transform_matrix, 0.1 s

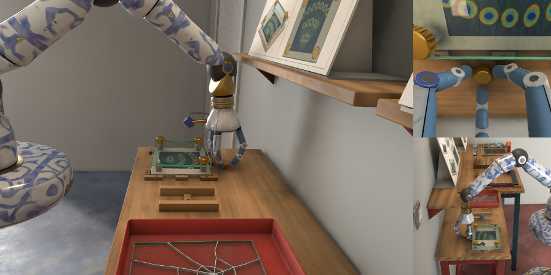R 610 128 22, 10 0 -99, 49 87 5, 34, tips 0 -25 146, 22 13 145, -21 12 145. Base. Camera 462 -717 342, 11 95 -29, 99 -10 6
matrix: -0.866 0.489 0.101 0.610 0.492 0.871 0.000 0.128 -0.088 0.050 -0.995 0.022; gripper: 0.034; thumb: 0.000 -0.025 0.146; index: 0.022 0.013 0.145; middle: -0.021 0.012 0.145
base: 0.000 0.000 0.000

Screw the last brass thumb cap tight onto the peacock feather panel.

matrix: -0.866 0.490 0.103 0.609 0.492 0.870 0.000 0.129 -0.089 0.051 -0.995 0.017; gripper: 0.032; index: 0.022 0.012 0.145; middle: -0.021 0.012 0.146
